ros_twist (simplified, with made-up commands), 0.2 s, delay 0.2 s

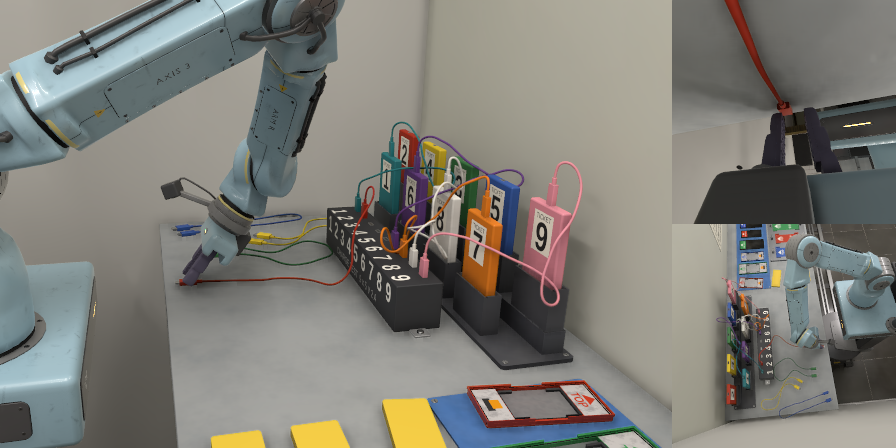R 318 242 821, -58 5 -81, -7 -100 -1, 21. Base. Camera 254 -732 1212, 27 91 -31, 96 -27 3

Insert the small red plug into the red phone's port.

twist: {linear: {x: 0.004, y: 0.019, z: -0.018}, angular: {x: 0.00, y: 0.00, z: 0.00}}
gripper: {position: 0.021}
cmd_vel: {linear: {x: 0.000, y: 0.000}, angular: {z: 0.00}}
